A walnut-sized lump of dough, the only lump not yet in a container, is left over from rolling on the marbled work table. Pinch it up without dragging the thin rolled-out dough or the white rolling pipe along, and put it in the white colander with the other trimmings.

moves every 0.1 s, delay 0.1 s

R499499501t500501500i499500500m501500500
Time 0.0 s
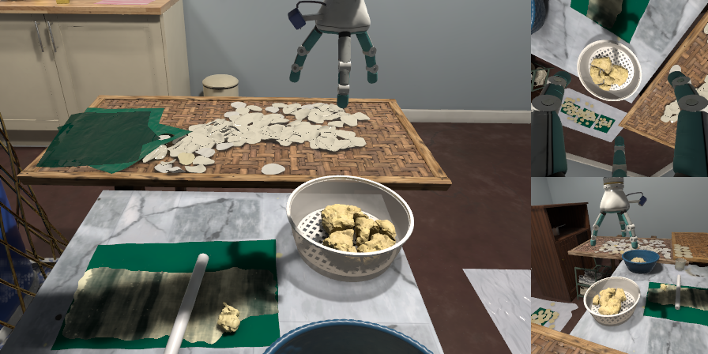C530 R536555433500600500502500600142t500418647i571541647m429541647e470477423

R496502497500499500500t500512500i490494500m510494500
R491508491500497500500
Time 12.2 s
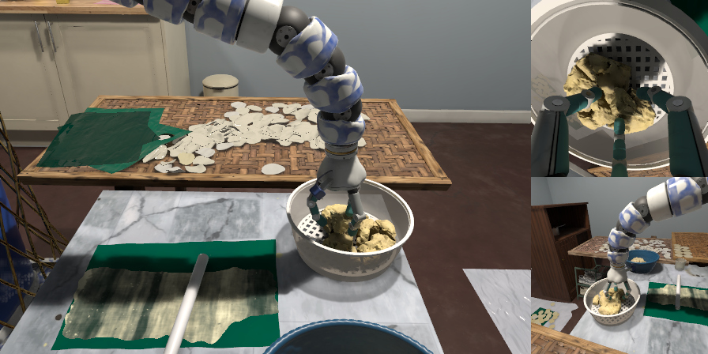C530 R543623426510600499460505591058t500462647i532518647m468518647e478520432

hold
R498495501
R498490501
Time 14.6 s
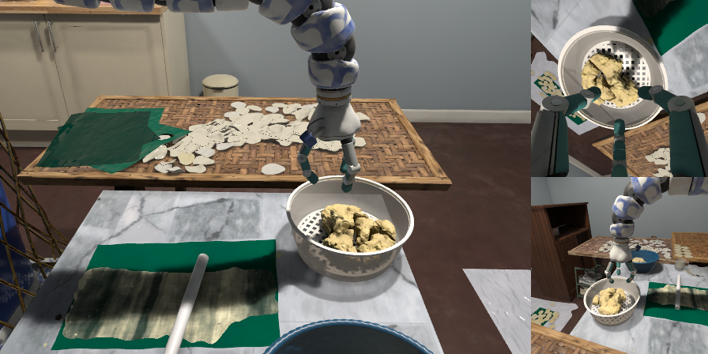C530 R538598427510600499460505591061t500462647i534519647m467519647e466512426

hold
hold
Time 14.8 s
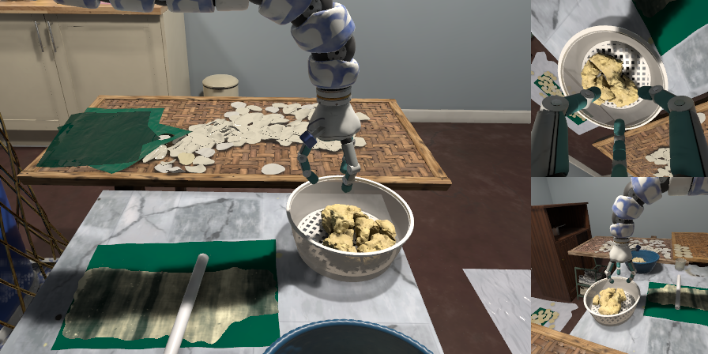C530 R538598426510600499460505591061t500462647i534519647m467519647e466512426

hold
hold
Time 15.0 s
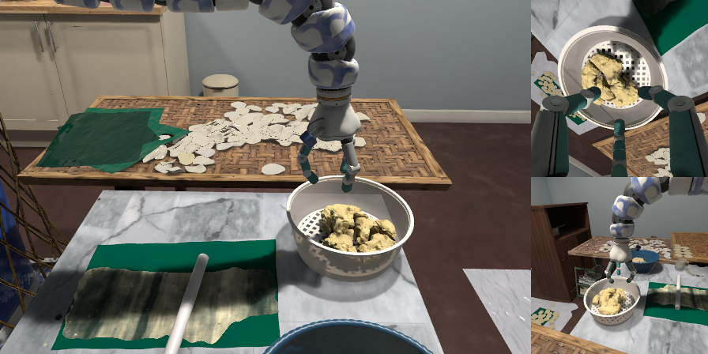C530 R538598426510600499460505591061t500462647i534519647m467519647e466512426

hold
hold
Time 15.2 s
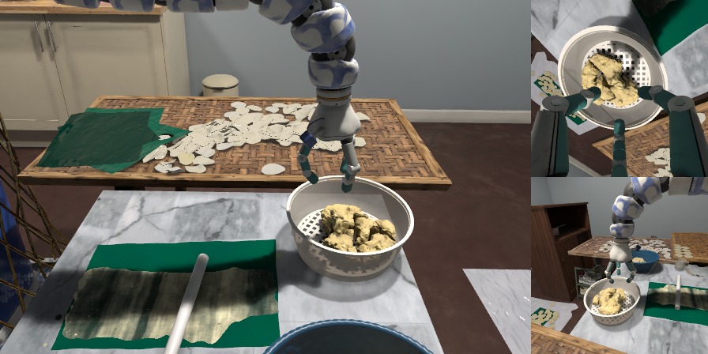C530 R538598426510600499460505591061t500462647i534519647m467519647e466512426

done
